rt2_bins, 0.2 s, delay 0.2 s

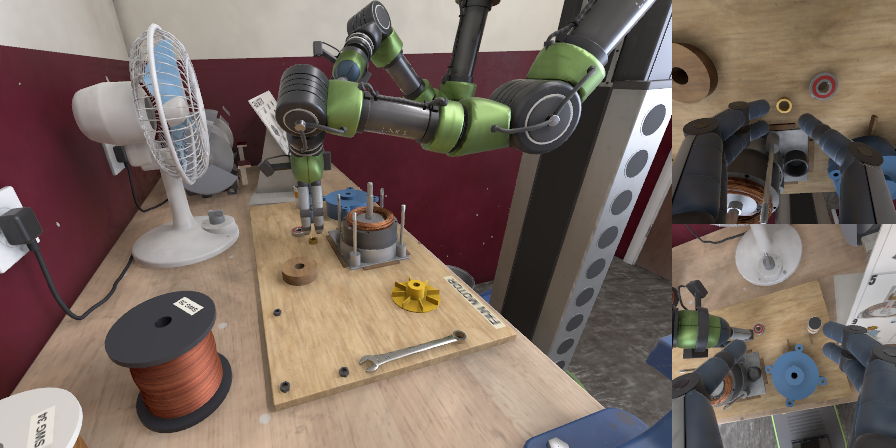R 535 -113 229, 57 -1 -82, -18 -98 -11, 75, tips 0 -47 145, 12 45 146, -12 46 146. L 599 20 60, 0 0 -100, -20 -98 0, 28, tips 0 23 146, 12 -22 147, -12 -22 147. Base. Camera 721 562 322, -27 -86 -44, -95 32 -3

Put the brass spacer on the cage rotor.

0 128 128 128 128 128 128 101 128 128 128 128 128 128 128 128 128 128 128 128 128 128 128 0 128 142 125 128 114 125 128 113 125 128 128 128
